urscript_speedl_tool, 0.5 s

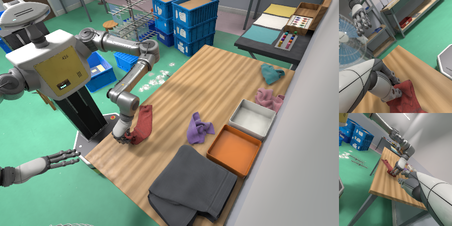R -518 681 266, 18 98 12, 81 -21 55, 39, tips 30 105 101, 29 155 104, 5 166 110, -18 153 110. L -279 765 467, 11 99 11, 69 -15 71, 4, tips 16 -36 136, 27 -55 136, 7 -57 137, -12 -52 132. Base. Camera 1601, -5 78 63, 100 7 0

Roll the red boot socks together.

speedl(in_tool([0.000, 0.000, 0.000, 0.00, 0.00, 0.00]), a=5) # right
rq_move(158) # right
set_thumb([0.000, 0.000, 0.000]) # right
set_index([0.000, 0.000, 0.000]) # right
set_middle([0.000, 0.000, 0.000]) # right
set_ring([0.000, 0.000, 0.000]) # right
speedl(in_tool([0.000, 0.021, -0.006, 0.53, 0.00, 0.00]), a=5) # left
rq_move(255) # left
set_thumb([0.000, 0.000, 0.000]) # left
set_index([0.000, 0.000, 0.000]) # left
set_middle([0.000, 0.000, 0.000]) # left
set_ring([0.000, 0.000, 0.000]) # left
set_base([0.000, 0.000, 0.000])
